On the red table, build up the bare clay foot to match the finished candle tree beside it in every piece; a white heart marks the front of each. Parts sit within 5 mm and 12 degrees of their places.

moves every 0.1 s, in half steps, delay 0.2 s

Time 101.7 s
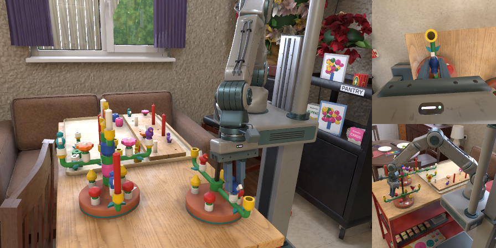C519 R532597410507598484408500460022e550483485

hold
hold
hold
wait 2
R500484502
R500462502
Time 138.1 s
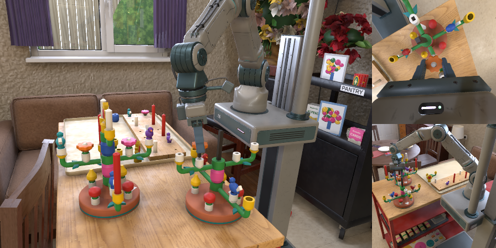C519 R510576425518598501503500400038e537478495

R500510500
R500510500
R500510500
R500510500
R500510500
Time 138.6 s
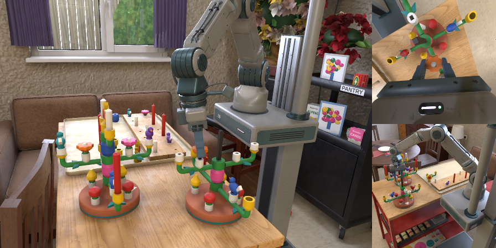C519 R510579425518598501503500400038e537479494

R500508500
R500504502
R500502502500500500516
hold
R500500500
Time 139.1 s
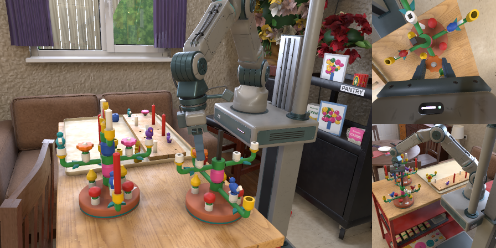C519 R510581425518598501503500400038e537480493

hold
hold
hold
R500482502
R497462508
R491440529500500502500
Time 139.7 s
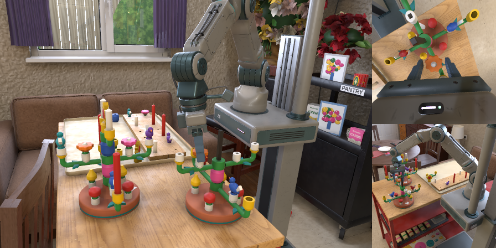C519 R510581425518598501503500400054e537480493

R483428557
R473432586500500502500
R465446605500500504500
R464462615
R464474619502500502500
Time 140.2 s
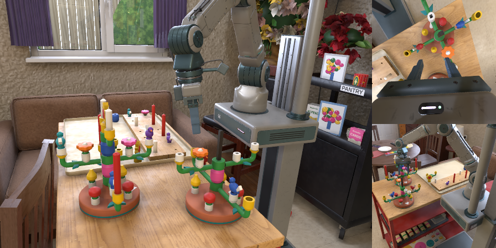C519 R506565439516599500503500400054e539469504

R461484623502500502500
R461488623500500504500
R461492623
R461498621502500502500
R459502621502500502500
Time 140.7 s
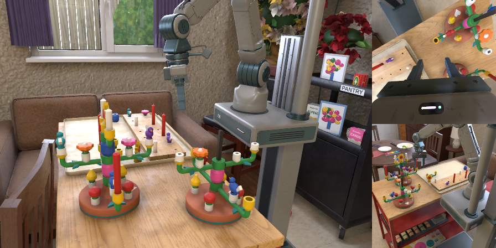C519 R496559471513599500503499400054e542457524

R461504621502500502500
R461506623502502504500
R461508623502502504510
R461510621
R461514621500500502500
